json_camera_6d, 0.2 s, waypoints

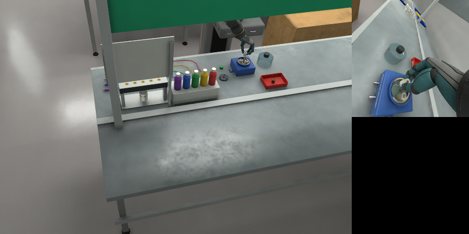R 393 -364 1888, -4 67 74, 96 23 -16, 10, tips 12 25 105, 20 46 105, 6 49 106. Base. Camera 1249, 3 -67 -74
{"arm": {"position": [0.393, -0.364, 1.888], "rotation": [0.278, -0.702, 0.656, 0.960, 0.228, -0.162], "gripper": 0.010, "thumb": [0.012, 0.025, 0.105], "index": [0.020, 0.046, 0.105], "middle": [0.006, 0.049, 0.106]}, "base": [0.000, 0.000, 0.000]}

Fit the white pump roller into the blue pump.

{"arm": {"position": [0.395, -0.360, 1.893], "rotation": [0.278, -0.702, 0.656, 0.960, 0.228, -0.163], "gripper": 0.000, "thumb": [0.013, 0.037, 0.101], "index": [0.018, 0.040, 0.103], "middle": [0.005, 0.042, 0.103]}, "base": [0.000, 0.000, 0.000]}
